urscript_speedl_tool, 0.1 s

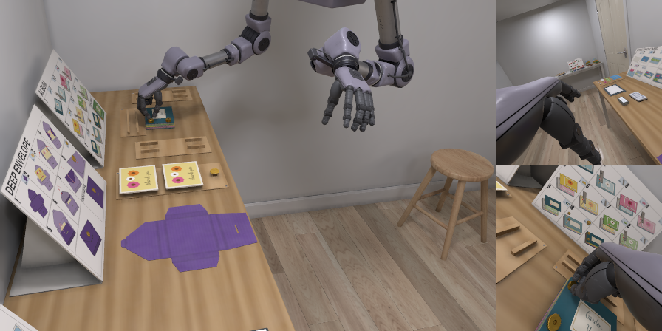R -334 696 1544, -2 100 1, -95 -2 -32, 5, tips 15 37 124, 21 57 125, 5 57 125, -11 40 66, -27 38 60. L 223 452 988, -24 87 -42, -32 34 88, 96, tips 15 12 123, 26 -105 124, 5 -106 125, -16 -106 122, -40 -102 103. Base. Camera 752, 1 50 86, 100 -3 0

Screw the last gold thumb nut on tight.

speedl(in_tool([-0.008, -0.004, 0.002, 0.00, 0.01, -2.07]), a=5) # right
rq_move(242) # right
set_thumb([0.000, 0.000, 0.000]) # right
set_index([0.000, 0.000, 0.000]) # right
set_middle([0.000, 0.000, 0.000]) # right
set_ring([0.000, 0.000, 0.000]) # right
set_little([0.000, 0.000, 0.000]) # right
speedl(in_tool([0.000, 0.000, 0.000, 0.00, 0.00, 0.00]), a=5) # left
rq_move(0) # left
set_thumb([0.000, 0.000, 0.000]) # left
set_index([0.000, 0.000, 0.000]) # left
set_middle([0.000, 0.000, 0.000]) # left
set_ring([0.000, 0.000, 0.000]) # left
set_little([0.000, 0.000, 0.000]) # left
set_base([0.000, 0.000, 0.00])
